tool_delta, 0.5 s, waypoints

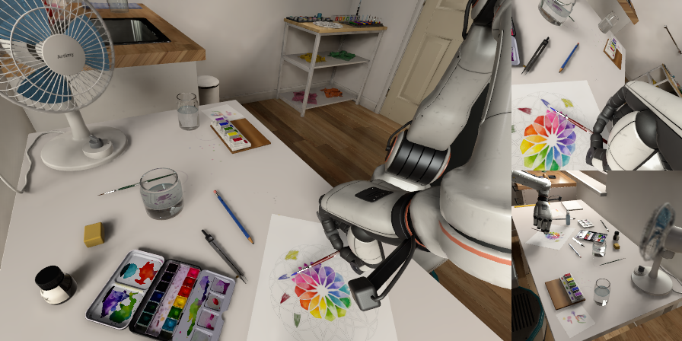R 186 393 263, 20 98 8, -38 0 92, 0, tips 24 56 155, 27 77 156, 9 64 89, -15 61 80, -31 57 75. Base. Camera 436, 4 63 77, 100 -7 0

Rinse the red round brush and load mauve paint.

R519503500500500500500t501505497i501495497r501500500l501500500 B500500500
